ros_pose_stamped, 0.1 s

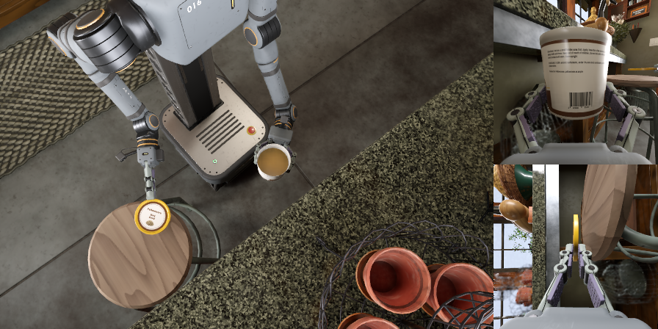R 229 -385 771, 82 -57 -7, -6 4 -100, 8. L 407 -37 743, 51 -80 31, -84 -54 0, 94. Camera 558 -281 1848, -18 16 -97, 66 75 0
right_pose: {position: {x: 0.2289, y: -0.3853, z: 0.7706}, orientation: {x: -0.339, y: 0.649, z: -0.604, w: 0.315}}
right_gripper: {position: 0.0081}
left_pose: {position: {x: 0.4069, y: -0.0366, z: 0.7430}, orientation: {x: 0.518, y: -0.282, z: 0.708, w: 0.389}}
left_gripper: {position: 0.0944}

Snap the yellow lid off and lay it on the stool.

right_pose: {position: {x: 0.1956, y: -0.4075, z: 0.7373}, orientation: {x: -0.308, y: 0.656, z: -0.623, w: 0.294}}
right_gripper: {position: 0.0055}
left_pose: {position: {x: 0.4070, y: -0.0369, z: 0.7442}, orientation: {x: 0.516, y: -0.282, z: 0.709, w: 0.389}}
left_gripper: {position: 0.0850}
